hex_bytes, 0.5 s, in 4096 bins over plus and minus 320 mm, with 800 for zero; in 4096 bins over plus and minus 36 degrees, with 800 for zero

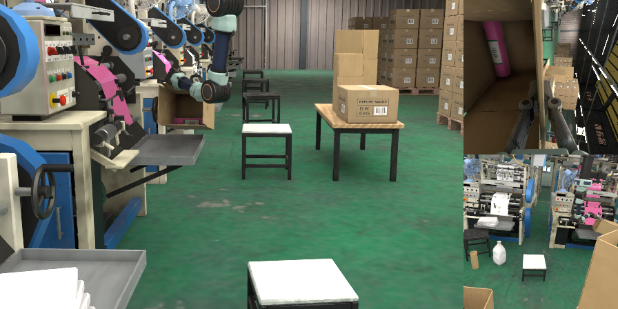R -233 230 2782, 12 23 97, 3 -97 23, 4. Base. Camera 1017, 0 20 98, 100 0 0

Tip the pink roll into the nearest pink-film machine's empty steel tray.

96F62479B47D81C800FFF800800800
